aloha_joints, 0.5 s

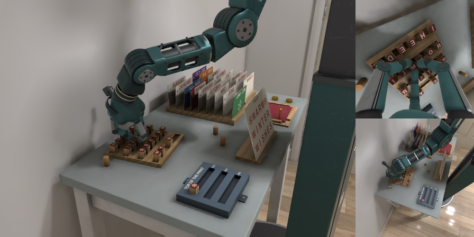R joints -60 16 66 -28 -60 -164, 346 288 44, 11 -39 -91, -71 -67 20, 16, tips 0 -17 151, 13 7 151, -15 9 151. Torso joints 825. Base. Camera -238 854 472, 55 -72 -43, -80 -60 -1
[-1.049, 0.277, 1.153, -0.483, -1.049, -2.855, 0.11, 0.000, -0.017, 0.151, 0.013, 0.007, 0.151, -0.015, 0.009, 0.151, 0.825, 0.000, 0.000, 0.000]

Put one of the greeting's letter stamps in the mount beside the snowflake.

[-1.124, 0.238, 1.339, -0.485, -1.223, -2.843, 0.08, 0.000, -0.016, 0.151, 0.012, 0.006, 0.151, -0.013, 0.007, 0.150, 0.825, 0.000, 0.000, 0.000]
